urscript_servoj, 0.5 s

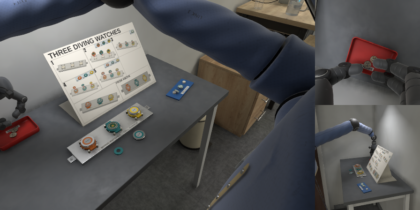R joints 111 -11 -121 59 -69 35 54, 887 220 948, 0 0 -100, -28 96 0, 19, tips 0 -21 159, 15 20 160, -15 19 160. Torso joints 608. Base. Camera 109 281 1511, 51 -56 -65, -74 -68 0
servoj([1.9414, -0.1845, -2.1189, 1.0384, -1.2062, 0.6128, 0.9493])
rq_move(223)
set_thumb([0.000, -0.021, 0.159])
set_index([0.015, 0.020, 0.160])
set_middle([-0.015, 0.019, 0.160])
set_torso([0.608])
set_base([0.000, 0.000, 0.0000])

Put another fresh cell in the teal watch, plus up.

servoj([2.0092, -0.0276, -2.0306, 1.4361, -1.1598, 0.4915, 0.9959])
set_middle([-0.015, 0.020, 0.160])
set_base([0.000, 0.000, -0.0001])
